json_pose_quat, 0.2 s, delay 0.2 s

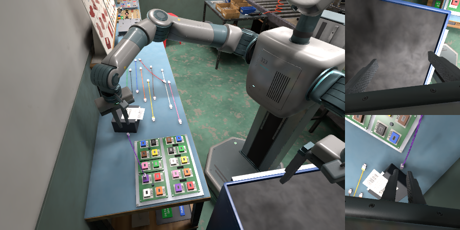R 726 -190 920, -8 -14 -99, 99 5 -9, 21. L 452 400 1063, 0 0 -100, 0 -100 0, 128. Base. Camera 805 403 1509, -33 -63 -70, -88 47 -1
{"right": {"position": [0.726, -0.190, 0.920], "rotation": [0.018, 0.686, 0.723, -0.080], "gripper": 0.021}, "left": {"position": [0.452, 0.400, 1.063], "rotation": [0.000, 1.000, 0.000, -0.001], "gripper": 0.128}, "base": [0.000, 0.000, 0.000]}

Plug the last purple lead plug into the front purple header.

{"right": {"position": [0.722, -0.199, 0.868], "rotation": [0.013, 0.690, 0.717, -0.097]}, "left": {"position": [0.453, 0.400, 1.063]}}
